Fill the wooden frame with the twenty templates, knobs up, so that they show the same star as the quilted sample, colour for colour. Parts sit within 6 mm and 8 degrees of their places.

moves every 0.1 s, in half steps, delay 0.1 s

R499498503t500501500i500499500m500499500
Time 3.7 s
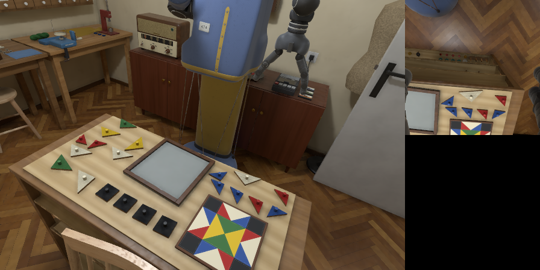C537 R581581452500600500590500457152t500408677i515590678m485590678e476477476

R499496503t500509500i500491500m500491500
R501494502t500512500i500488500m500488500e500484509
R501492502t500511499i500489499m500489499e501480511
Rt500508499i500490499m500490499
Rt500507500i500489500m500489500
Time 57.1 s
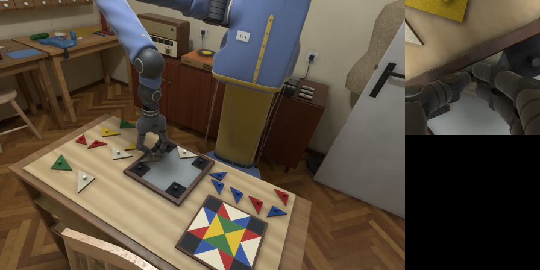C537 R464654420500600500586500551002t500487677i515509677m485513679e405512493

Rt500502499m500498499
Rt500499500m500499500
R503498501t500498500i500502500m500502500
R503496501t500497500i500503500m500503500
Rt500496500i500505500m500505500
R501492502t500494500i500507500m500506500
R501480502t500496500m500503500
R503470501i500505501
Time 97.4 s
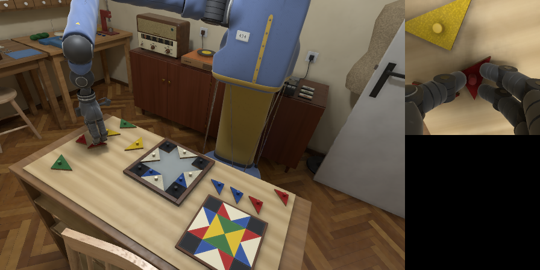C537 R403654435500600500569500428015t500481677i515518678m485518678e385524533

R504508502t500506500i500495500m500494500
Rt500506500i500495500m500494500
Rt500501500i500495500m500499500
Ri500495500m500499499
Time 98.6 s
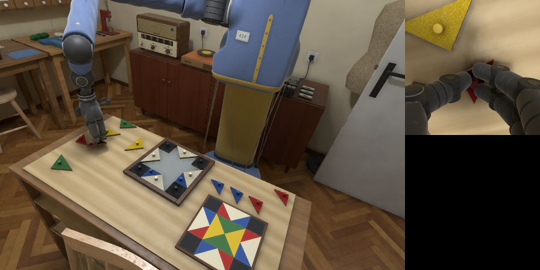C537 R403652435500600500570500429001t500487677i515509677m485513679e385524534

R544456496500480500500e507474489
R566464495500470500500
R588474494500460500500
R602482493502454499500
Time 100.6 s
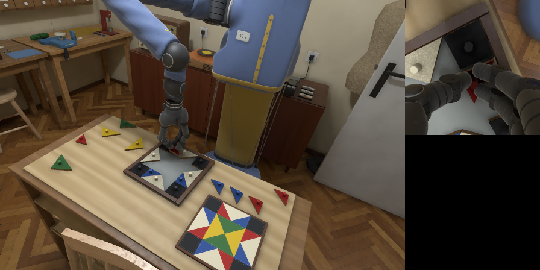C537 R484650429500600500586500551001t500487677i515509677m485513679e408513488

hold
hold
R502500499500498500500
R502502499
R503506501500498500500
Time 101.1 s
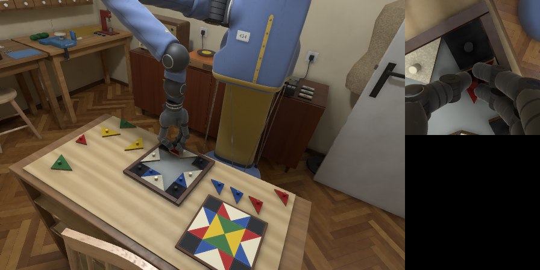C537 R484650429500600500586500551001t500487677i515509677m485513679e409514487

R503508501
R503508501
R502506503
R503504505
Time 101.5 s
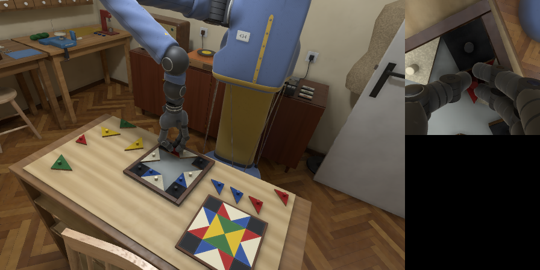C537 R484653429500600500585500552001t500487677i515509677m485513679e409515487

R504502507t500503499m500494498
R503502505
R502502503
hold
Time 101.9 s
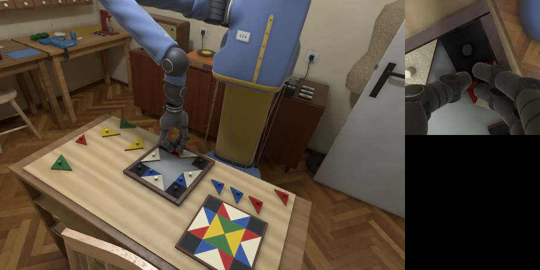C537 R484654430500600500585500552001t500487677i515509677m485513679e408516487

hold
Rt500502499m500497499
R503498501t500501500m500499500
Rt500498500i500502500m500502500
R503496501t500497500i500503500m500503500
Rt500496500i500505500m500504500
R504492502t500494500i500507501m500506500
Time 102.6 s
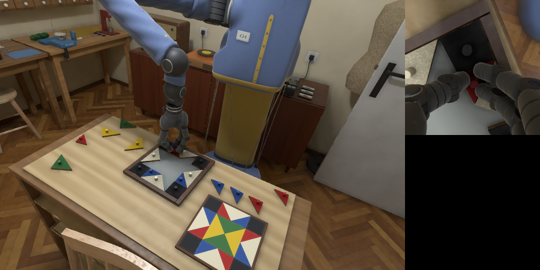C537 R484654430500600500585500552006t500485677i515511677m485515679e408516487

R504482502m500504499
R503470501t500497499i500504500m500502499
R509462495i500502500e505476502
R518460487500498500500
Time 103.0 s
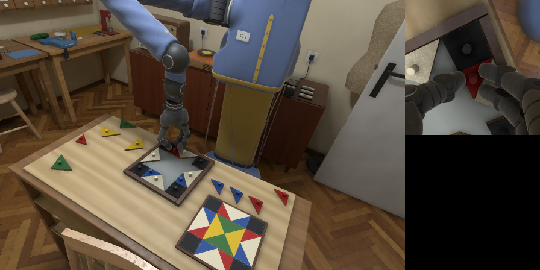C537 R484650430500600500585500552016t500480677i515517678m485519678e408514488

R536466475500494500500i500501500m500499500
R554478462500492500500t500501500
R574488449500490500500e558498432
R588494436500488500500e572500420
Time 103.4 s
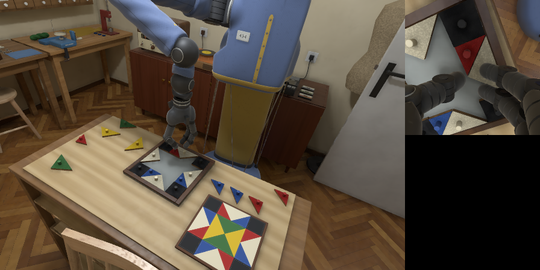C537 R493644424500600500583500556016t500480676i515518678m485518678e413510483

R597496431498486501500e578502419
R598498430498486501500e582504421
R600498429500486500500e586506424
R599496428499486498500e586512428
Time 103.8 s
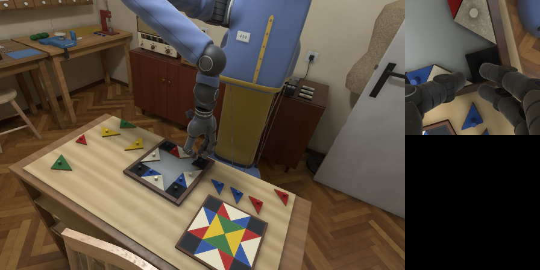C537 R512644409500600500577500564015t500480676i515518678m485518678e430509466

R600498429497486499500e589512434
R600498429497486499500e595508437
R600496429498486501500
R599496428498484501500
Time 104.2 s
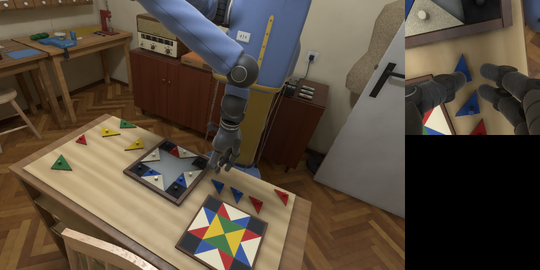C537 R533644394500600501570500571015t500480676i515518678m485518678e451510451

R598504430499486498500
R593512433499486498500
R582516442497488499500e593520461
R569518452498490501500
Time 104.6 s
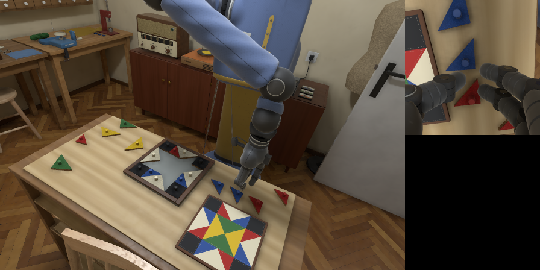C537 R554646379500600501562499579015t500480676i515518678m485518678e472514440

R548516468498494501500
R529512481497496499500
R511506491
hold
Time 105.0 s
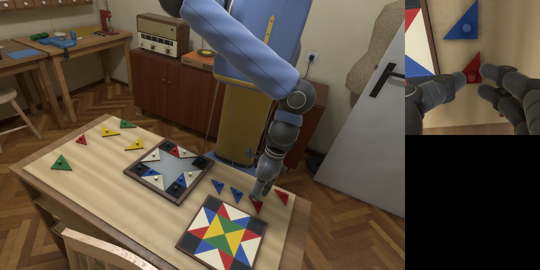C537 R563649373500600501558499581015t500480676i515518678m485518678e485517435

R501498502
hold
hold
hold
R501498502
